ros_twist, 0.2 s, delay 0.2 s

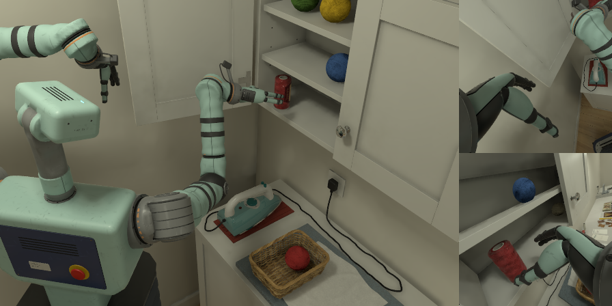R 566 -401 581, 83 -40 -39, -44 -90 -1, 76, tips 13 -5 104, 18 83 105, 4 84 105. L 290 -12 701, -2 -5 -100, -99 -11 2, 81, tips 13 10 103, 18 -89 104, 3 -89 105. Camera -687 -514 1253, 80 15 -58, 18 -98 -1

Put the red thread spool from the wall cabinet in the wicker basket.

right_twist: {linear: {x: 0.026, y: -0.011, z: -0.001}, angular: {x: 0.00, y: 0.00, z: 0.00}}
right_gripper: {position: 0.073}
right_thumb: {thumb_x: 0.000, thumb_y: 0.021, thumb_z: 0.003}
right_index: {index_x: 0.000, index_y: -0.012, index_z: 0.003}
right_middle: {middle_x: 0.001, middle_y: -0.011, middle_z: 0.000}
left_twist: {linear: {x: -0.002, y: 0.000, z: 0.000}, angular: {x: 0.00, y: 0.00, z: 0.00}}
left_gripper: {position: 0.081}
left_thumb: {thumb_x: 0.000, thumb_y: 0.000, thumb_z: 0.000}
left_index: {index_x: 0.000, index_y: 0.000, index_z: 0.000}
left_middle: {middle_x: 0.000, middle_y: 0.000, middle_z: 0.000}
